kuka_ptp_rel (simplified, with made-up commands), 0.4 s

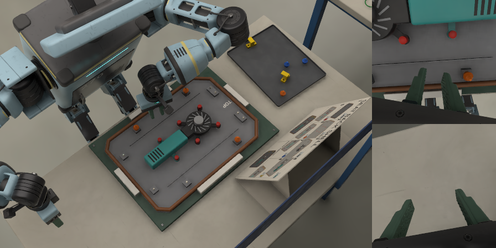R joints 122 83 -87 119 -85 97 -53, 392 -421 136, 0 0 -100, -100 2 0, 70. L joints 127 23 -100 131 95 -79 88, 315 58 87, 0 -1 -100, -31 -95 1, 26. Torso joints 420. Base. Camera 999 -371 1438, -38 31 -87, 67 74 -3

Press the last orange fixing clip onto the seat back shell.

R: PTP_REL {A1 0.07, A2 -0.06, A3 0.05, A4 -0.01, A5 0.04, A6 0.08, A7 0.06}
L: PTP_REL {A1 1.49, A2 17.71, A3 -3.32, A4 0.18, A5 -0.28, A6 -1.12, A7 -17.67}
